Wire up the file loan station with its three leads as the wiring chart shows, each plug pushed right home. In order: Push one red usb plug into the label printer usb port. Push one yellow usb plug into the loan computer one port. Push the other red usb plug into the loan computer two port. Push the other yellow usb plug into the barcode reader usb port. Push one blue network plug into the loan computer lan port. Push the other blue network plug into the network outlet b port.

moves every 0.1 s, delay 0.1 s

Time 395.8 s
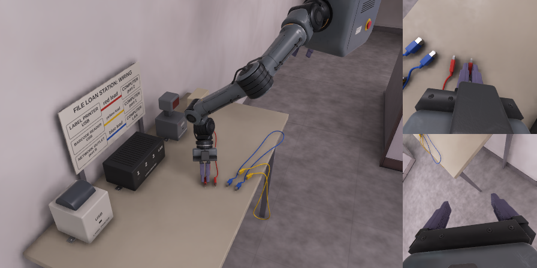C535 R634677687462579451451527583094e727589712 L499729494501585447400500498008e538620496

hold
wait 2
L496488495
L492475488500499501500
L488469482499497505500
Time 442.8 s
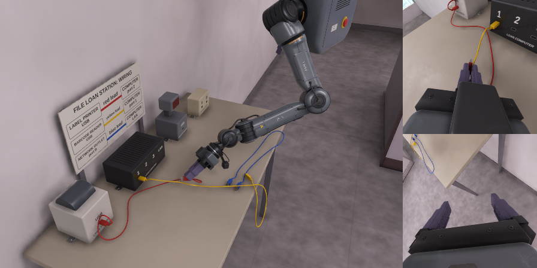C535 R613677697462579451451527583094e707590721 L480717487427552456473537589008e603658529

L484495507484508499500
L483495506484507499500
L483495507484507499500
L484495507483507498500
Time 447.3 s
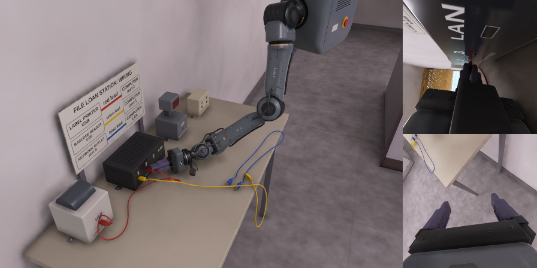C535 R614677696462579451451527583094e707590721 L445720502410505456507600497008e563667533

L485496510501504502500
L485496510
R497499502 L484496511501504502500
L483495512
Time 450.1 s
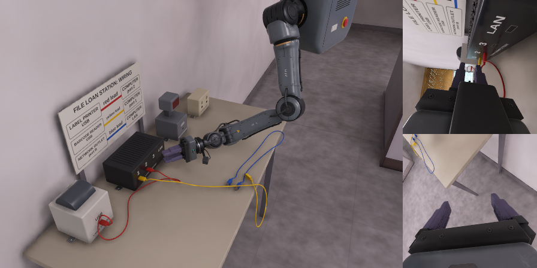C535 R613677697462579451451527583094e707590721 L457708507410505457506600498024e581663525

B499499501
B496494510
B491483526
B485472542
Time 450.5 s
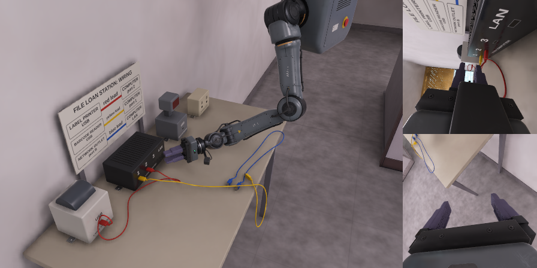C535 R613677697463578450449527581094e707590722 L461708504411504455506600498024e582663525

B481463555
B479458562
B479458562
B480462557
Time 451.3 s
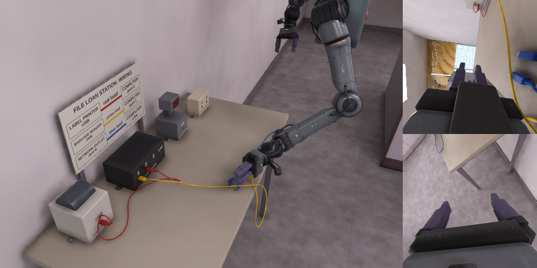C535 R616677706479579442427527563094e697590757 L527709477428505431507600500024e637663532

hold
hold
hold
hold
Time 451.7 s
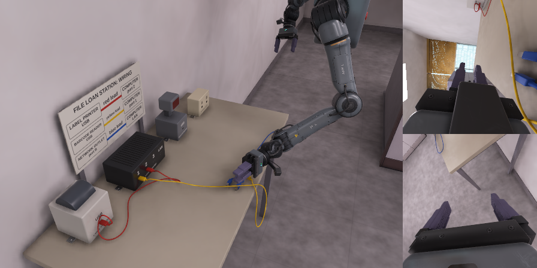C535 R615677705479579442427527563094e696590758 L526708476428505431507600500024e637663532

hold
L501499501504500498500
L503499504509500497500
L505500505513501496500
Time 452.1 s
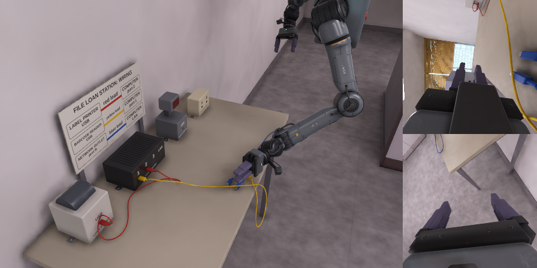C535 R615677705479579442427527563094e696590758 L526708477428509431508600504024e639663532

L506502506516501495500
L506503508516502495500
L505504509516503496500
L505504509517503496500
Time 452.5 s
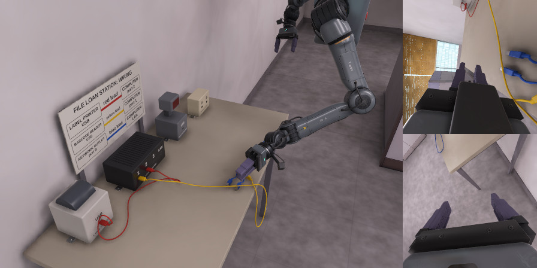C535 R615677705479578442427527563094e696590758 L529709480428530437516595527024e647658528

L506505509517504496500
L506505509516505496500
L506505509516506495500
L505504509516506495500
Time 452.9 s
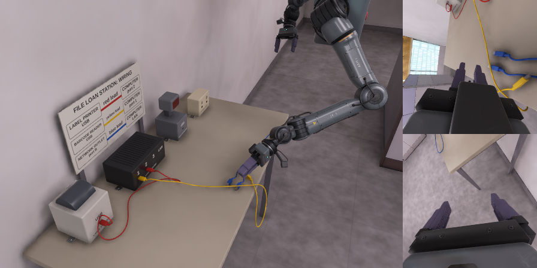C535 R615677705479578442427527563094e696590758 L532711484427549452524584549024e653651523

L505503509516506496500
L505503509516507496500
L506503508515508495500
L506503507515509495500e498487485
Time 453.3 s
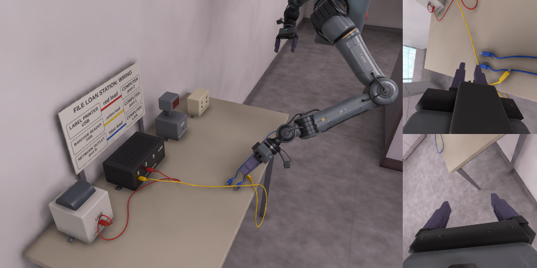C535 R615677705479579442427527563094e696590758 L534713488428563473535568564024e656643516

L505502508515509495500e496494491
L505502508515509494500e493498493
L506502507514509493500e489500492
L505501507513510493500e486501491
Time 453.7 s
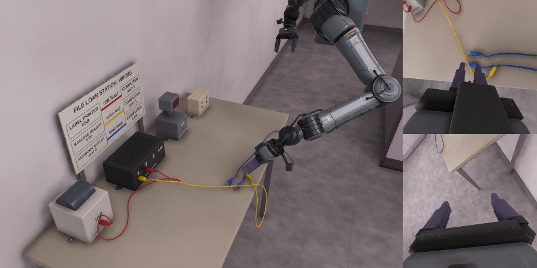C535 R615677705479579442427527563094e696590758 L537714491432573497550549572024e655639511

L506501507513510494500e483500489
L506502507513510493500e480495483
L506503507512511492500
L505502505511512492500
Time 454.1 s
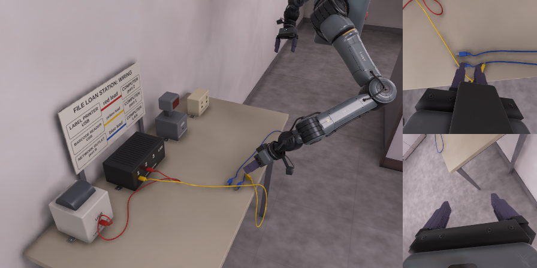C535 R615677705479579442427527563094e696590758 L540714495441578522565529571024e648639506

L506503505511512492500
L506504506511511492500
L506504507510511492500
L505504505508510493500
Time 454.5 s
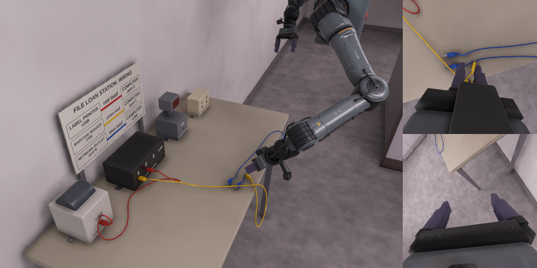C535 R615677705479579442427527563094e696590758 L543716497457579544579509561024e636633497

L504503502505507495500
L502502501
L501501501501501499500
hold
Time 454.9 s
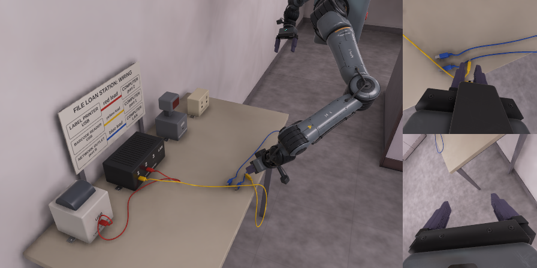C535 R615677705479579442427527563094e696590758 L544717498466578552584500555024e627630493

hold
hold
hold
L497509504499499500500
L495518507499498500500
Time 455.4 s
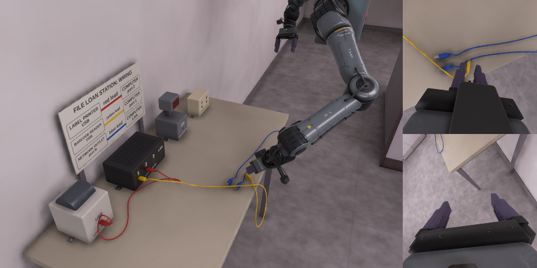C535 R615677705479579442427527563094e696590758 L544717498466578553584500554024e626630493

L496522507500498500500
L498523504
L499518501500499500500
L499510500
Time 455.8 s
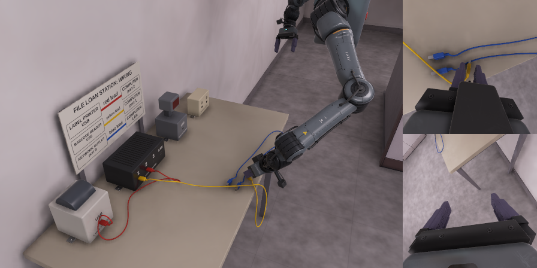C535 R615677705479579442427527563094e696590758 L542726501465578552583500556024e623635495

L500505500
hold
hold
L500500500500500500476
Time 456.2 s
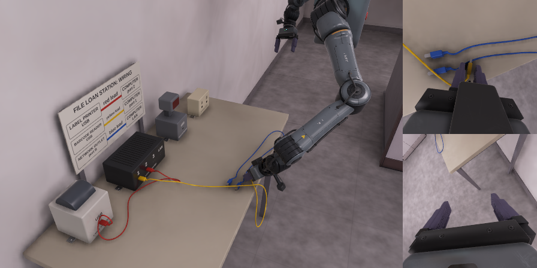C535 R615677705479579442427527563094e696590758 L542729501465578551582500557024e622636496

hold
hold
hold
hold
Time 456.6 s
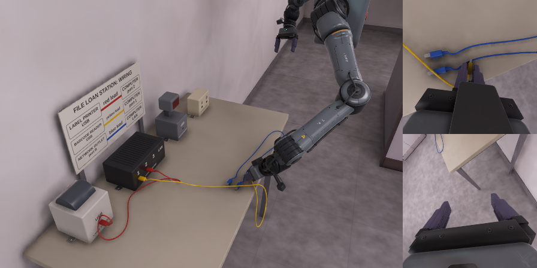C535 R615677705479579442427527563094e696590758 L542729501465578551582500557009e622636496

hold
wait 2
L495489507
L489479515499500501500
L486478518494499504500
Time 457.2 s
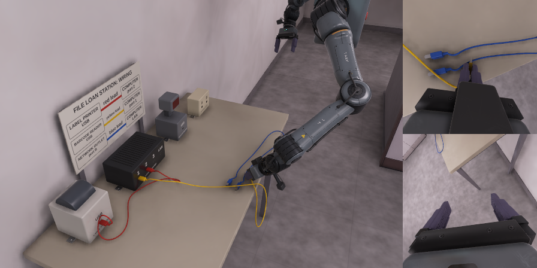C535 R615677705479579442427527563094e696590758 L541727502465578551582500557008e623636496

L485479518489497507500
L485482518486496509500
L484485517485496511500
L484487517485497511500
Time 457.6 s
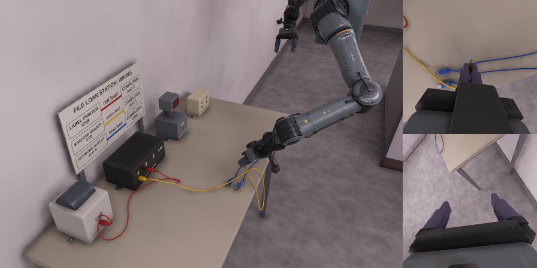C535 R615677705479579442427527563094e696590758 L535718510456581538580516558008e634637499

L484490518486497511500
L483492519486497511500
L483494520485498511500
L482495520485498511500
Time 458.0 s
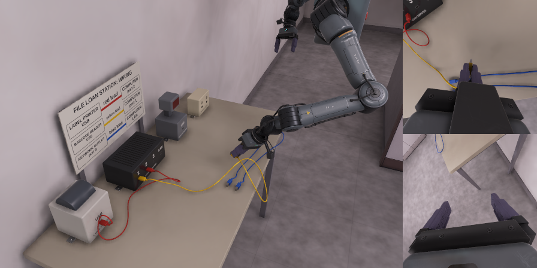C535 R615677705479579442427527563094e696590758 L528713518441579517572542555008e642642506

L481496521485498511500
L481497524485498511500
L480498525485498511500
L479499526485498511500
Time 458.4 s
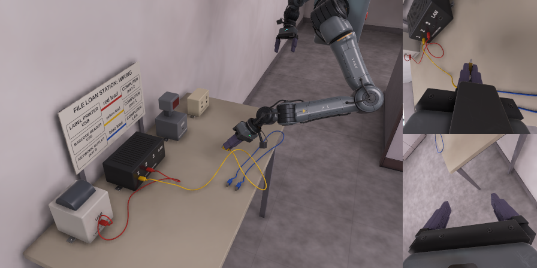C535 R615677705479579442427527563094e696590758 L520711528428570499562565545008e645650517

L478500528485498511500
L476501529485497511500
L475500531485497512500
L474500533485497512500
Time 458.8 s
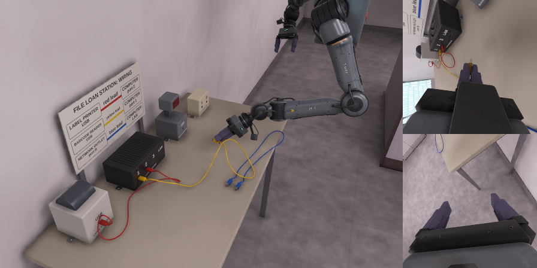C535 R615677705479579442427527563094e696590758 L510711540418555482548582531008e640661530

L474499533485496512500
L472499534486496513500
L471499534487495513500
L471499534488494513500
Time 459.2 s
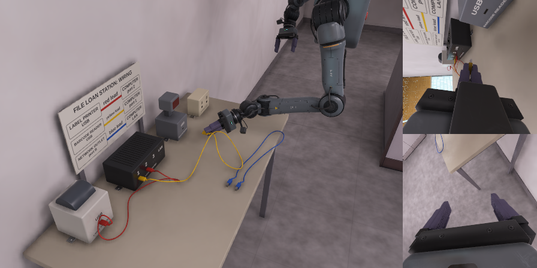C535 R615677705479579442427527563094e696590758 L498711555411533468530594514008e627671549

L473498533489494512500
L478498527492495510500
L485499518495496507500
L493500509497498503500
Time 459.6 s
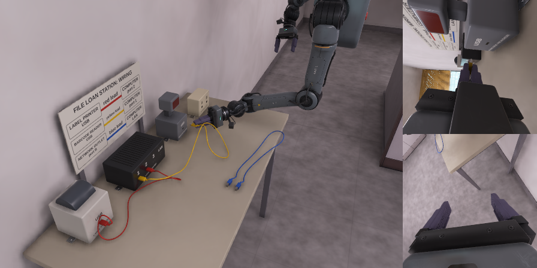C535 R615677705479579442427527563094e696590758 L487710569411510456511599500008e610674569

hold
hold
hold
L499500500500500501500
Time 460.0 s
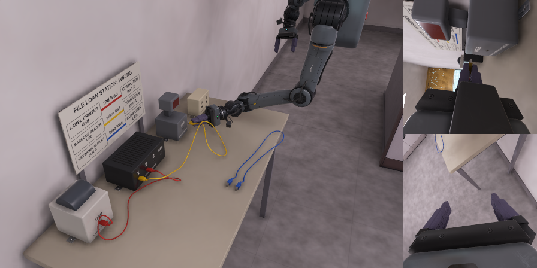C535 R615677705479579442427527563094e696590758 L485710571411506455509600497008e607674573

hold
L500502500
L500510500
L498518501500500499500
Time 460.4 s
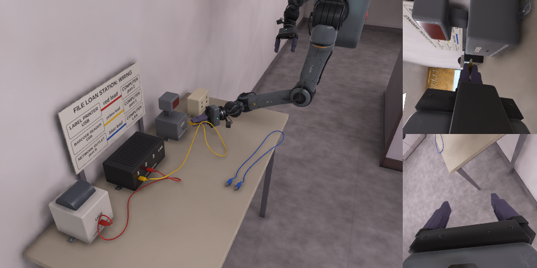C535 R615677705479579442427527563094e696590758 L485710571411506455508600497008e606673573

L495520503
L493518504
L492512504
L492507503
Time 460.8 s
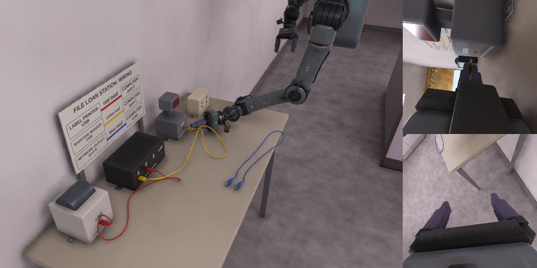C535 R615677705479579442427527563094e696590758 L483718572411506455508600497008e601672578

L494503502
L495500502499500500500
L496500502
L496500502
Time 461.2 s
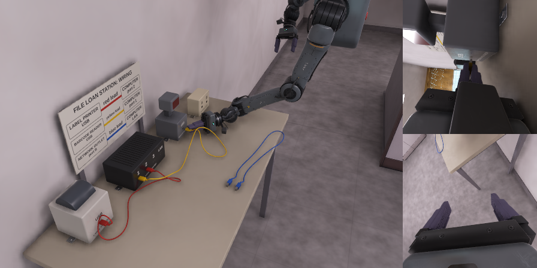C535 R615677705479579442427527563094e696590758 L480720573411506454508600496008e596671580

L496500502
L496499503
L495499503501501501500
L494498504501502501500
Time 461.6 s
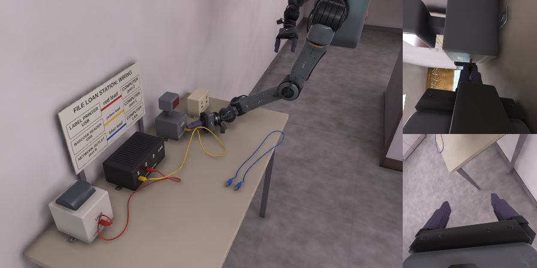C535 R615677705479579442427527563094e696590758 L479720574411506454509600496008e594670582

L493497506501503501500
L493497506
hold
L493496506
